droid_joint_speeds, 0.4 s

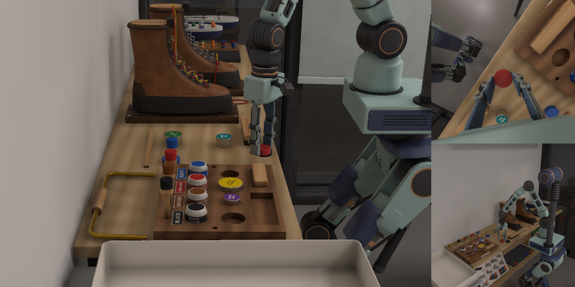R joints -15 25 21 121 -15 37 86, 372 226 58, 0 0 -100, 62 78 0, 45. Torso joints 330. Base. Camera 536 1825 687, -3 -93 -37, -100 3 1

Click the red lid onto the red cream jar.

[-0.13, 0.10, 0.03, -0.64, 0.07, 0.53, 0.00, 0.75, 0.000, 0.000, 0.000, 0.000]
